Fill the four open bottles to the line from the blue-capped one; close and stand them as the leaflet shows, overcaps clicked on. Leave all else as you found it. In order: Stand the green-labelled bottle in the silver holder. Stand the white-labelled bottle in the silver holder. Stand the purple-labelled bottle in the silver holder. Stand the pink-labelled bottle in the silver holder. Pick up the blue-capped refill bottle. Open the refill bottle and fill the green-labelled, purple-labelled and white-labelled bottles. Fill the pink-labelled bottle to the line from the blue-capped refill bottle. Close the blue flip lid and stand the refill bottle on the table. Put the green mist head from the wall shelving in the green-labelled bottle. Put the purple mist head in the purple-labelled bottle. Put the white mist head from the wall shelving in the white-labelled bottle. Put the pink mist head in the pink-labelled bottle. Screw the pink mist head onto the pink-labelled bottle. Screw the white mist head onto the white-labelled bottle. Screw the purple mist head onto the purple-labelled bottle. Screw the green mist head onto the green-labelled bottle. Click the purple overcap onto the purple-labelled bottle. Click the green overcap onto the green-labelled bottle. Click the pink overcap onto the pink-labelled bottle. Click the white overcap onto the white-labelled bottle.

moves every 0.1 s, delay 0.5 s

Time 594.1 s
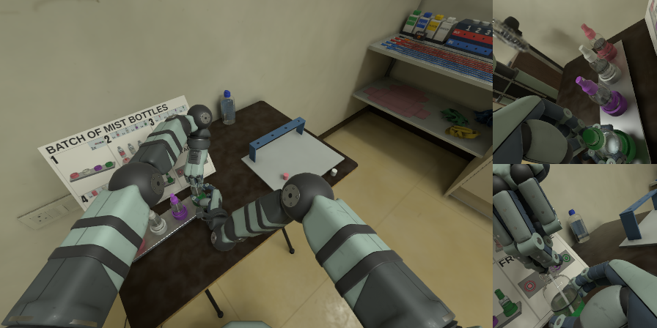C548 R456650355416525548549500587025t514518605i520556605m506556605r492537547e524582304 L458635354501600501516499599000t513460601i521455605m504458604r491464547e447580308 E500548

Lr500500499
hold
Lt501491495i498507496
Lt500498498i499504498m500502499r500499498
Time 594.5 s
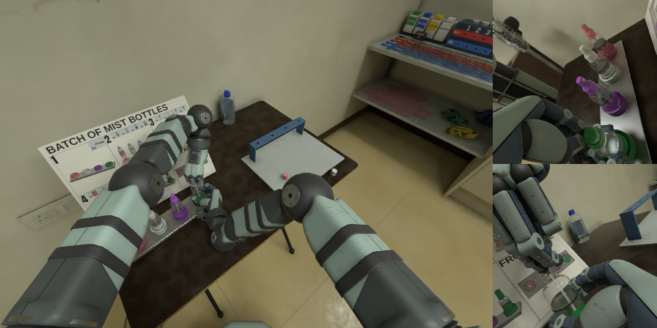C548 R456650355416525548549500587025t514518605i520557605m506556605r492537547e524582304 L458635354501600501516499599000t514458601i521457605m505459604r491464548e447580308 E500548

Lt499505501i501500500m500498501r500499499
Lr500500501
Lt499503501i500501500m500499501r500501503
Lt500495498i498505498m500503498r500502503
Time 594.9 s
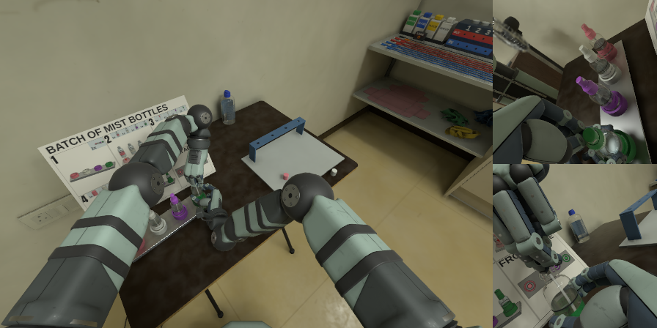C548 R456650355416525548549500587025t514518605i520557605m506556605r492537547e524582304 L458635354501600501516499599000t513458602i520456605m505459604r491464547e447580308 E500548

Lt501489496i497508497m499506497r500501501
Lt501489495
L502500496t501489496i498508497m500505497r500499499
L503496495i498508496r500499499
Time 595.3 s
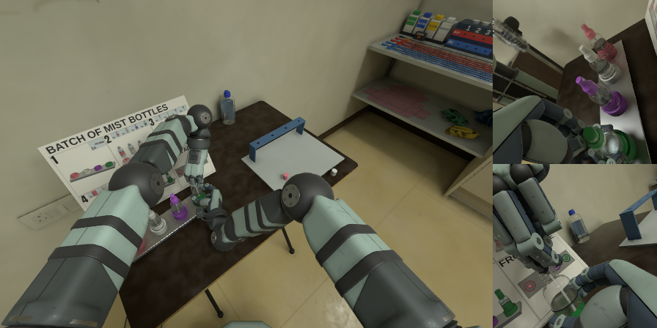C548 R456650355416525548549500587025t514518605i520557605m506556605r492537547e524582304 L458635354501600501516499599000t513460601i521456605m505459604r491463546e447580308 E500548

L504491493r500499499e498485501
L504485493m500505497e498475501
L502481494r500500499e497474501
L501478496e499477499
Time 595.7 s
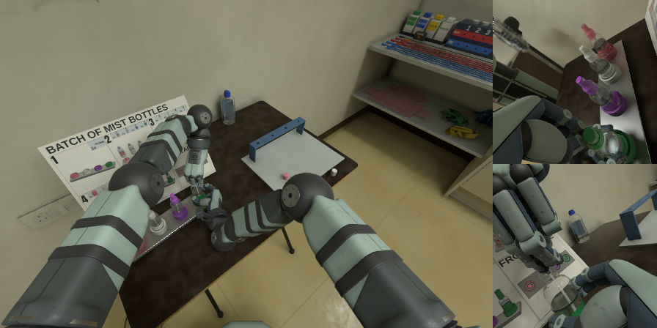C548 R456650355416525548549500587025t514518605i520557605m506556605r492537547e524582304 L458635354501600501516499599000t513458601i520456605m503460604r491465548e447580308 E500548

L501481497t500498498i499504499m500502499r500499498e499485499
L501489498t499505501i500500501m501498501r500499499e500492499
Lt499505501r500500501e501501500
Lr500502503
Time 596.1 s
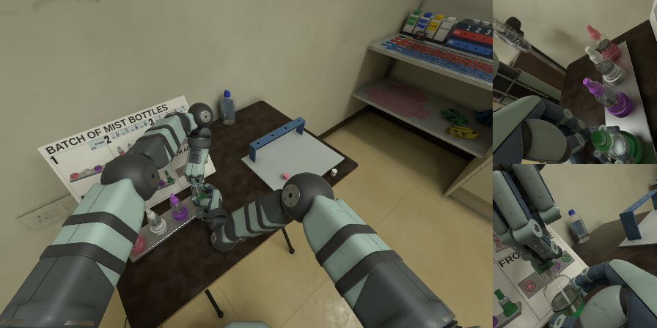C548 R456650354416524548549500587025t514518605i520556605m506556605r492537547e524582303 L459633352501600501516499599000t513457602i520457605m504460604r491464547e447573308 E500548

Lr500502503
Lr500501503
Lt499503500
L501499497m499499500
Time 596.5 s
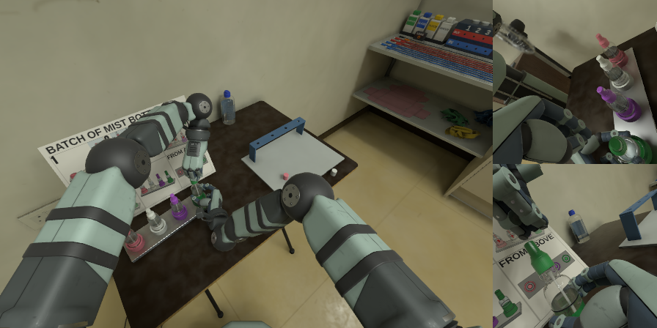C548 R456650355416524548549500587025t514518605i520556605m506556605r492537547e524581304 L459625351501600501516499599000t513459602i521456606m504459604r491463546e446564308 E500548

hold
Lm500498501
Lm500498501
hold
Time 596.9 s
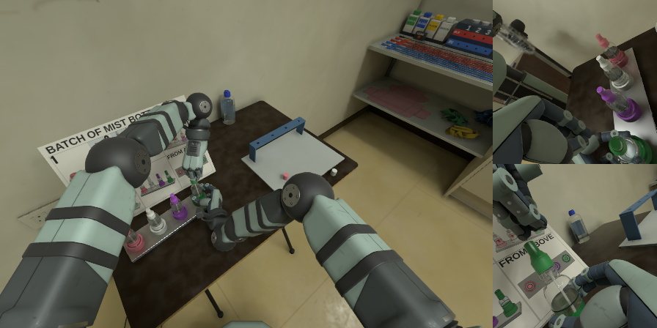C548 R456650355416524548549500587025t514518605i520556605m506556605r492537547e524581304 L459625351501600501516499599000t514460602i521455606m505459604r491465549e446564308 E500548

hold
Li499501499
hold
L500499498500494500500t499505502i500499500m500496502r500501501
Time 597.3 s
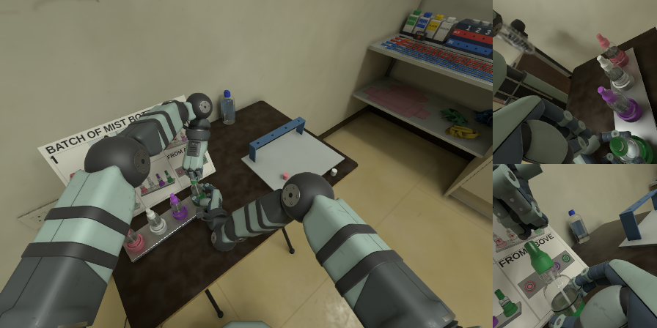C548 R456650355416524548549500587025t514518605i520556605m506556605r492537547e524581304 L459625351501600501516499599000t513461601i521456606m504459604r491465550e446564308 E500548

L499499499500485500500t499514503i502490501m500487502r500501503e495498500
L498499500500473500500t499525503i502481502m500482502r500501504
L497499501500461500500t499524501i500483500m500481500r500500504
L497499501499455500500t500516500i499486499m501485500
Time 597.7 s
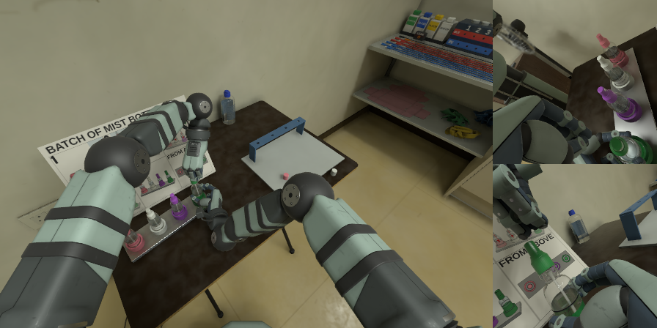C548 R456650355416524548549500587025t514518605i520556605m506556605r492537547e524581304 L459625351501600501516499599000t513461601i521456606m504459604r491465550e446564308 E500548

L498499501499453500500t500507500i498493499
L498498501500452500500i499496499
L498498501500452501500m500499499
L498498501500452500500t501499500m500500499
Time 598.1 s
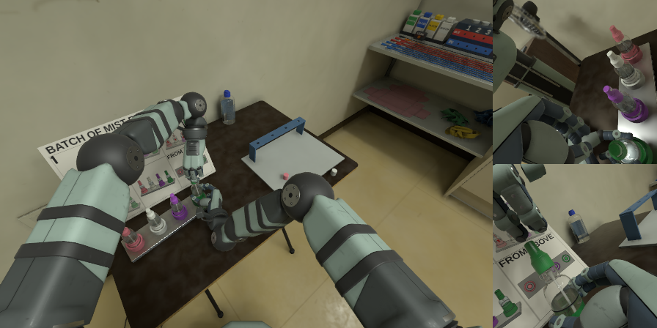C548 R456650355416524548549500587025t514518605i520556605m506556605r492537547e524581304 L459625351501600501493499600013t512473604i522447607m504448606r491466553e443562308 E500548

L498499501501453500500
L498499501501453500500
L499499501501452500500
L500499500501453499500
